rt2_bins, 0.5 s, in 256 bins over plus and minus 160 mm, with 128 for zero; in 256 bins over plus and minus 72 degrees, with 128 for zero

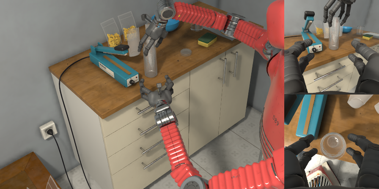R 555 -532 959, 37 -21 -90, -50 -87 0, 74, tips 18 -46 147, 18 43 147, -18 43 147, -18 -43 147. L 511 -320 912, 26 -97 0, -97 -26 0, 85, tips 18 51 147, 18 -50 147, -18 -50 147, -18 50 147. Camera 368 852 1794, 13 -77 -62, -99 -11 -7

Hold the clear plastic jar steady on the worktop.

0 128 128 124 128 128 128 139 128 133 128 128 122 128 128 122 128 128 134 128 128 128 128 128 128 128 82 128 128 128 128 128 128 128 128 128 128 128 128
